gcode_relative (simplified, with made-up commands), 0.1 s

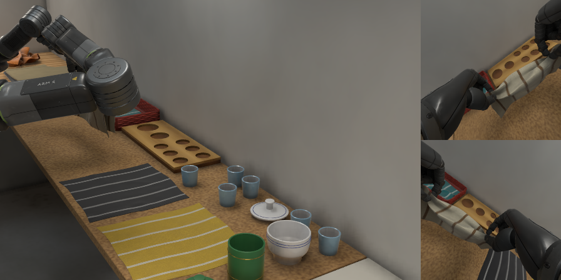R 451 -173 190, 7 9 -99, 98 -20 5, 0, tips 18 41 123, 19 55 124, 7 45 62, -10 43 56, -22 42 51. L 500 -5 186, 0 -11 -99, -93 37 -4, 0, tips 16 -43 123, 16 -57 124, 7 -45 63, -10 -43 56, -22 -42 51. Base. Camera -380 -1375 602, 68 65 -35, 69 -72 0

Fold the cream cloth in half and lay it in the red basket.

T1 G91 G1 X0.2 Y0.1 Z0.4 A0.0 B0.0 C0.0 S0.3
